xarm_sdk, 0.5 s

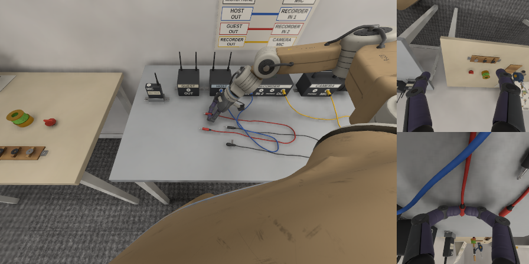R 427 -282 0, 32 37 -87, -77 64 0, 5, tips 0 -12 129, 0 10 130. L 410 421 199, 47 -17 -87, 35 94 0, 126, tips 0 75 146, 0 -74 147. Base. Head -29 57. Camera 80 -33 525, 47 -27 -84, -49 -87 0
right.set_servo_cartesian([426.7, -282.4, 0.0, -180.0, 29.3, -130.0])
right.set_gripper_position(35)
right.move_thumb(0.0, -12.0, 129.1)
right.move_index(0.0, 9.8, 129.9)
left.set_servo_cartesian([410.2, 420.8, 198.8, -179.9, 29.9, 159.7])
left.set_gripper_position(850)
left.move_thumb(0.0, 74.6, 146.0)
left.move_index(0.0, -74.1, 146.5)
base.move(0.0, 0.0, 0.0)
head.move(-29.4, 57.2)

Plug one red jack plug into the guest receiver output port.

right.set_servo_cartesian([426.0, -283.4, 14.8, -180.1, 29.1, -130.0])
right.set_gripper_position(0)
right.move_thumb(0.0, 3.1, 119.2)
right.move_index(0.0, -12.7, 113.5)
left.set_servo_cartesian([410.7, 420.4, 198.9, -180.0, 29.9, 159.7])
